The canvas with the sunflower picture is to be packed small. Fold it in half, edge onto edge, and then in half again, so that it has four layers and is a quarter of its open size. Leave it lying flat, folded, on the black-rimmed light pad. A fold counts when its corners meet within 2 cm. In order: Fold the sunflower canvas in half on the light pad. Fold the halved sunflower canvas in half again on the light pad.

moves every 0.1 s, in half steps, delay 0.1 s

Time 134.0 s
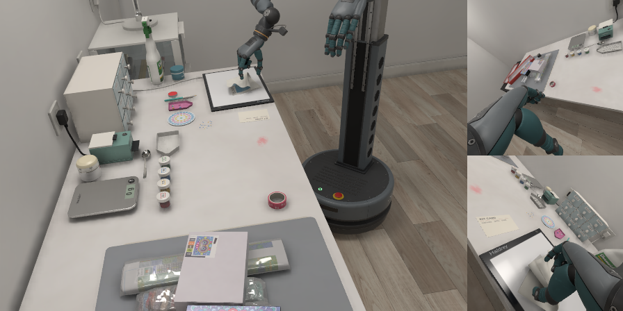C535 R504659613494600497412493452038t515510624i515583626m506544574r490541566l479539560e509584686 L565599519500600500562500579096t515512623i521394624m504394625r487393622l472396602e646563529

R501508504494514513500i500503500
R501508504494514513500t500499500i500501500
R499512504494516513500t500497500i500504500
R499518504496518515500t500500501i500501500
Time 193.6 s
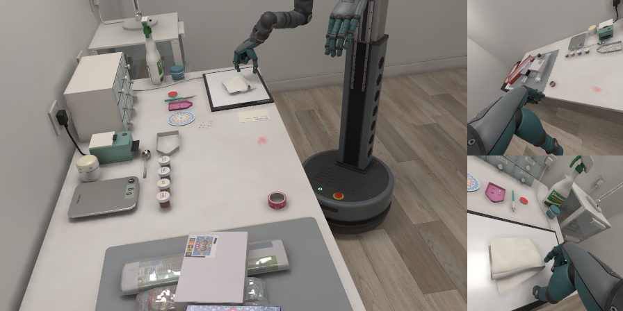C535 R500662631501600500411501546035t515512624i515581626m506544574r490540566l478539560e562625674 L565599519500600500562500579096t515512623i521394624m504394625r487393622l472396602e646563529

R506506487491522525500t500498500e500500500
R504506485489522524500t500497500i500503500e497502497
R504506485490522522500e494502492
R504506485490522522500t500497500i500502500e495504488
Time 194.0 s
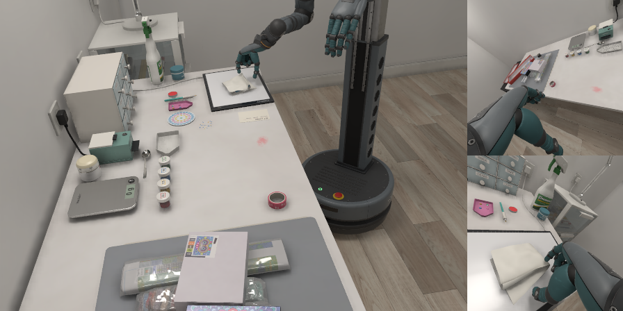C535 R501663627482598494421490560039t515510624i515584626m506544574r490540566l478539560e563625674 L565599519500600500562500579096t515512623i521394624m504394625r487393622l472396602e646563529

R506506485489522524500e505506483
R506508487492520523500t500498500i500502500
R505512491505512520500t500498500
R504518495514504518500i500502500
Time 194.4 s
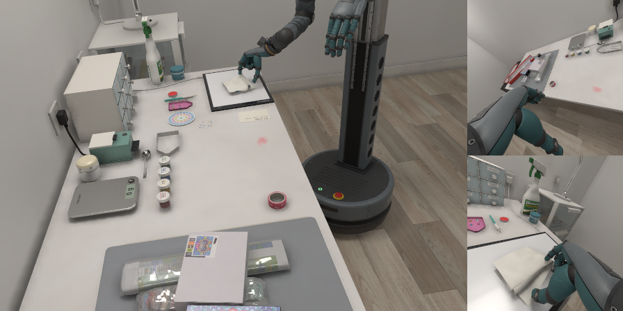C535 R501665624464593491435482573043t515507624i515586626m506544574r490540566l478539560e564627671 L565599519500600500562500579096t515512623i521394624m504394625r487393622l472396602e646563529

R502518499513500512500
R502514501
R500510506491502493500t500505500i500496500m500500499r500500499l501500499
R497514510478502481500t500499500i500501500m499500500r500501500l501500500
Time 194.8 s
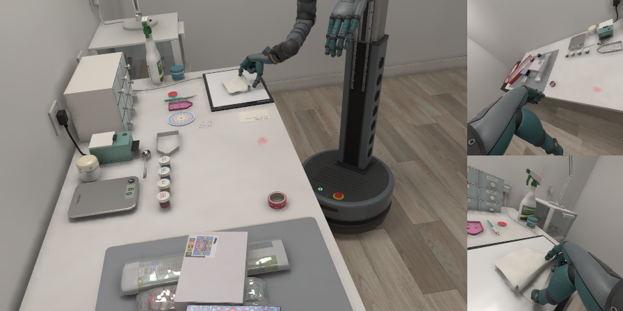C535 R501668623455589499438470573045t515506624i515588626m506544574r490540566l478539560e564627667 L565599519500600500562500579096t515512623i521394624m504394625r487393622l472396602e646563529

R495516511475504478500t499497500m500500501r500500501e487494523
R495514511478504481500t499495500i500504500m500500501r500500501e476494527
R497512510483504485500t499494500e485496517
R500510506490504491500t498492500i500503500e496498505
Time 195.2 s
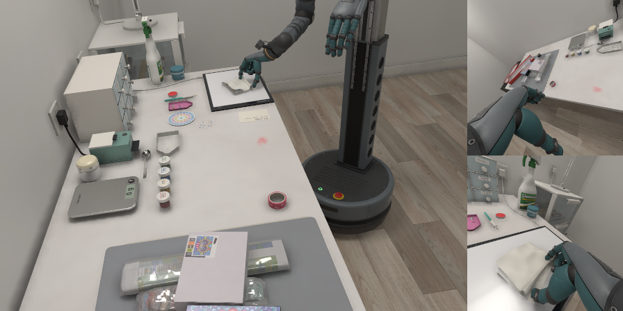C535 R501670624467593485438491578045t516506625i515589626m506543575r490540566l479539560e562626672 L565599519500600500562500579096t515512623i521394624m504394625r487393622l472396602e646563529

R500506506495506495500t498491499i500504499
R502506507499510498500t498491499i500505499
R504504507501510498500t499492499i500506499e498502493
R504504509501508498500i500506500
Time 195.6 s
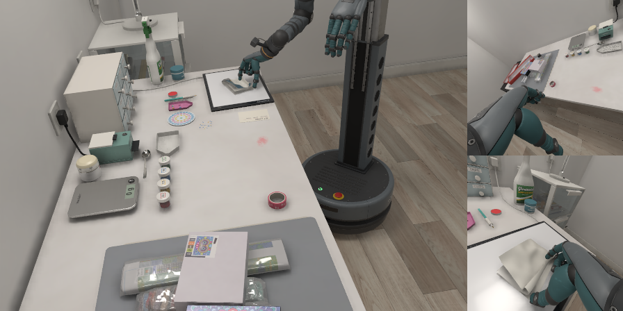C535 R501671625470594482442497581053t515499624i515592625m506544575r490540566l479539560e562626672 L565599519500600500562500579096t515512623i521394624m504394625r487393622l472396602e646563529

R500504508500506500500t499494499i500506500e492500498
R500502506500506500500i500504500e494500498
Rt499498500
Rt499500500
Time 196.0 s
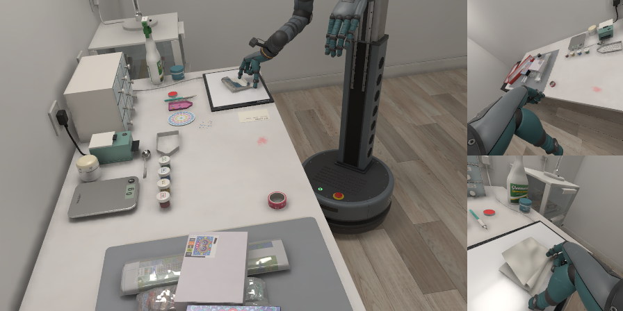C535 R501671626469594483446497584064t515493623i515600625m506544575r490540566l479539560e561626672 L565599519500600500562500579096t515512623i521394624m504394625r487393622l472396602e646563529

Rt500502500i499499500
Rt500503500
Rt500504501i499498500
Rt500504501i499497500
